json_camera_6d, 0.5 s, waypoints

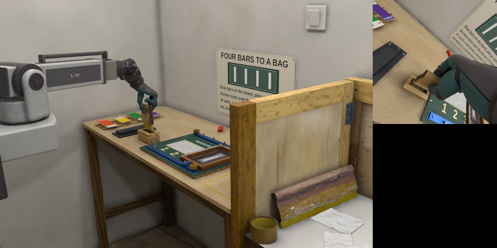R -178 -61 1924, -4 97 24, 84 -10 53, 10, tips 14 32 122, 24 57 122, 6 58 123, -8 28 65, -17 31 57. Base. Camera 645, -4 -96 -29
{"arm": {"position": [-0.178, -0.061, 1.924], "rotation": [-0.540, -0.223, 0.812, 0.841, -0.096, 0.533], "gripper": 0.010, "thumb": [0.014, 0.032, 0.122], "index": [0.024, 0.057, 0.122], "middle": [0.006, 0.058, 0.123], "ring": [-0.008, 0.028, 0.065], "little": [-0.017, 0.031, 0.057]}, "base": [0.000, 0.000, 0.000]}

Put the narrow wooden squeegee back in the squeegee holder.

{"arm": {"position": [-0.178, -0.046, 1.929], "rotation": [-0.491, -0.241, 0.837, 0.869, -0.075, 0.489], "gripper": 0.000, "thumb": [0.017, 0.049, 0.116], "index": [0.022, 0.049, 0.120], "middle": [0.006, 0.049, 0.119], "ring": [-0.008, 0.029, 0.063], "little": [-0.016, 0.030, 0.058]}, "base": [0.000, 0.000, 0.000]}
